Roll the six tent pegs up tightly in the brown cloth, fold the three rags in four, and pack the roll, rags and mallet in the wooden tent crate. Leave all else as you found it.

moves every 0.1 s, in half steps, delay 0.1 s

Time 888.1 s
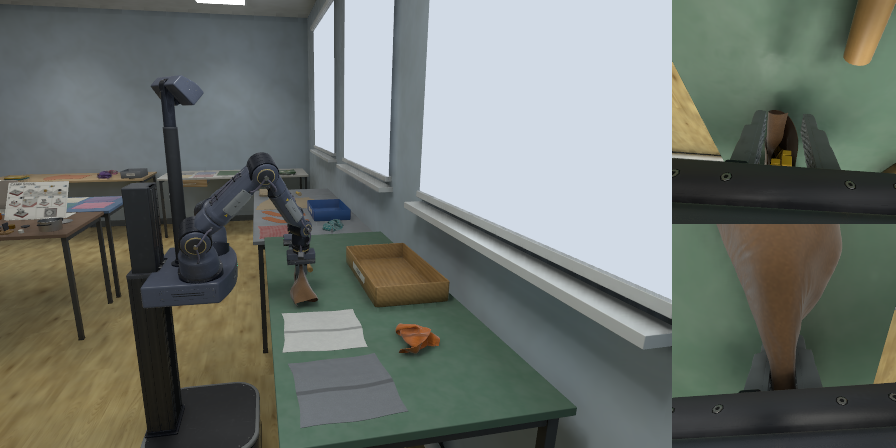C514 R466658639498599514402500482016e440539589 L458655680507590458598501518034e406554746

R520506504 L522504502514500503500
R522506504 L520502502514500503493
R522506504 L520502502514500503500
R520506504 L522502500514500503500
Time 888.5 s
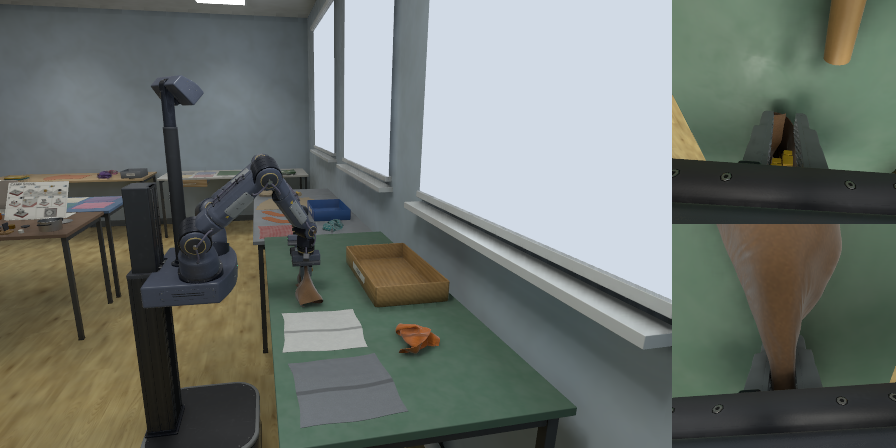C514 R471660640498599514402500482016e442542589 L462656681505594467598501518020e411552740

R516506503 L516502499512500502500
R512504502 L513502496512500500496
R510504502 L511502496512500500500
R508504501 L511502494512500502500
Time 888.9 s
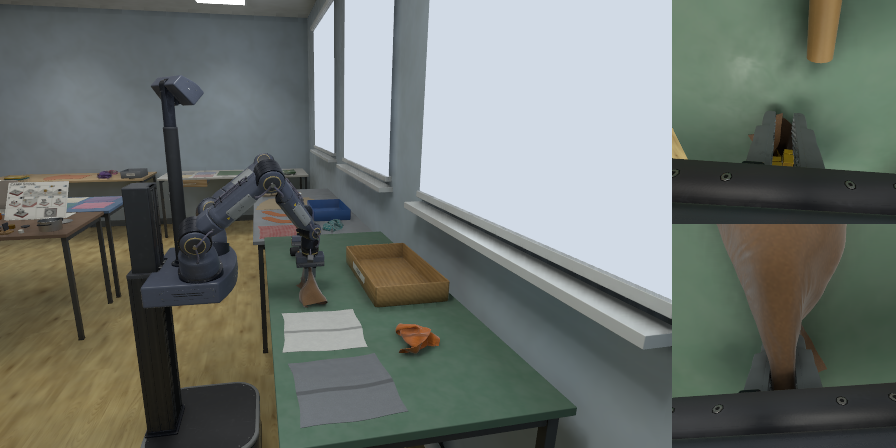C514 R474661641498599514402500482016e444545590 L466656680504597476598500518016e415551734

R510504502 L511502496512500502500
R510504502 L511502496512500502500
hold
R500498500 L500500498502500500497
